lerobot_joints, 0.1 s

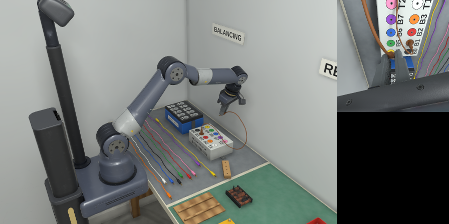R joints 4 53 48 17 86 67, 639 19 220, -8 29 -95, -96 -27 0, 10. Torso joints 550. Base. Camera -210 -995 966, 41 77 -49, 87 -49 -4
{"j1.pos": 4.5, "j2.pos": 53.2, "j3.pos": 47.5, "j4.pos": 16.7, "j5.pos": 85.7, "j6.pos": 67.4, "grip.pos": 9, "t1.pos": 549.7, "forward.pos": 0.0, "left.pos": 0.0, "turn_left.pos": 0.0}

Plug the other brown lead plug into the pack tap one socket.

{"j1.pos": -2.9, "j2.pos": 51.7, "j3.pos": 49.1, "j4.pos": 9.9, "j5.pos": 82.6, "j6.pos": 69.3, "grip.pos": 0, "t1.pos": 549.7, "forward.pos": 0.1, "left.pos": 0.0, "turn_left.pos": 0.0}
